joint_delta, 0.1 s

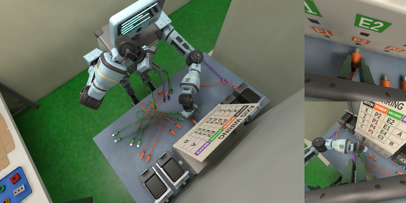R joints 139 31 -57 97 105 -96 27, 434 -80 546, 40 47 -79, 77 -64 0, 5. L joints 94 12 -85 74 45 -73 67, 644 40 44, 50 0 -87, 1 -100 0, 19. Torso joints 441. Base. Camera 807 -381 1198, -37 23 -90, 64 76 -7

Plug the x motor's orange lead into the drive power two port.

R501500500500500499502495 L501497502488503505491481
